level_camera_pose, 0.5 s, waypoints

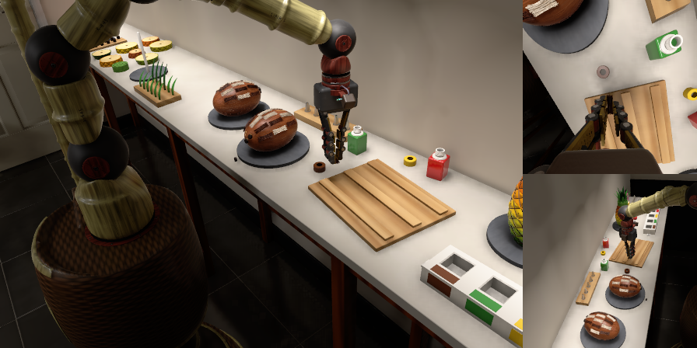R 122 574 925, -4 100 -5, 97 5 24, 11. Base. Camera 1510, -6 55 83, 99 11 0
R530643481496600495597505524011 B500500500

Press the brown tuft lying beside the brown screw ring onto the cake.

R519632505487598487595509470008
